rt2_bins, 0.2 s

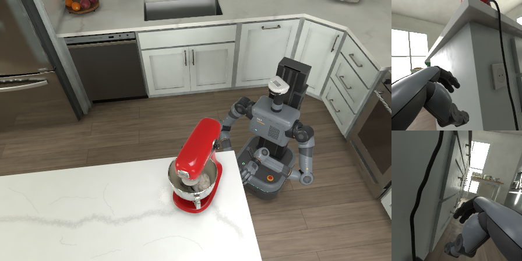R 558 -182 393, 62 1 -78, 57 -69 45, 56, tips 16 10 124, 27 83 125, 6 83 124, -16 83 121. L 527 18 673, 71 -36 -61, -70 -38 -60, 55, tips 17 -11 124, 27 -83 124, 6 -83 124, -16 -83 121. Base. Camera 1445 395 2255, -52 -39 -76, -58 81 -2

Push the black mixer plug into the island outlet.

0 128 128 113 128 128 128 106 128 128 128 128 128 128 128 128 128 128 128 128 128 128 114 128 128 128 107 128 128 128 128 128 128 128 128 128 128 128 128 128 128 128
